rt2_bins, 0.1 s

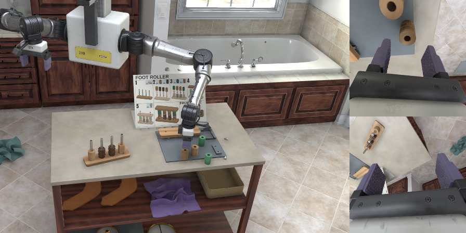R 590 -49 510, 0 0 -100, 0 -100 0, 94. L 387 607 109, 0 0 -100, 98 18 0, 58. Base. Camera 1970 786 1281, -83 -13 -54, -21 97 9

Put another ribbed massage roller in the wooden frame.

0 128 128 128 128 128 128 0 128 128 123 128 128 128 98 128 128 128
